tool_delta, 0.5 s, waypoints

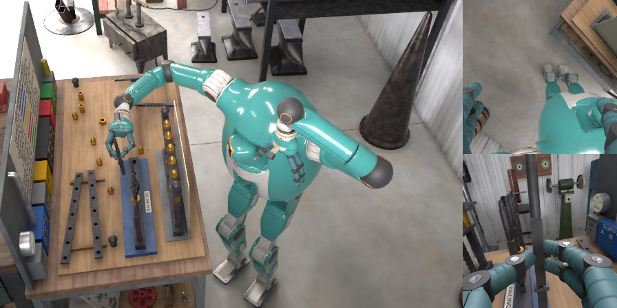R -321 1380 1253, 5 15 -99, -100 5 -4, 5, tips 0 -12 143, 12 9 146, -12 10 145. L 211 1171 1031, 0 100 0, -78 0 63, 126, tips 0 75 145, 12 -74 147, -12 -74 147. Base. Camera 2446, 4 73 68, 100 -6 0

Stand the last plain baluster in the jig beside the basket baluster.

R484478517506513495495t500537473i500467479m500468480 L500500500 B500500500
